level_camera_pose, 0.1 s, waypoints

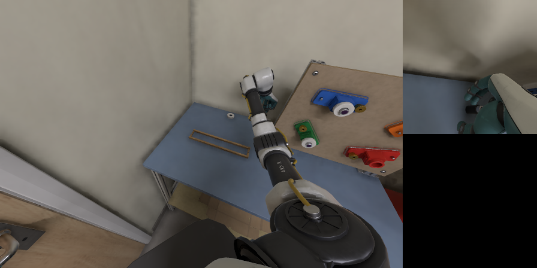R 352 447 606, -1 98 -19, 82 12 55, 38, tips 15 21 125, 24 73 126, 6 73 126, -10 40 66, -22 39 60. Base. Head -30 42. Camera 1383, 3 72 69, 100 -4 0
R588612402499598481582512555038t500500500i500500500m500500500r500500500l500500500 B500500500 E500500

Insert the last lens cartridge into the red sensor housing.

R593612401498599484591508541037 B500500501 E505500
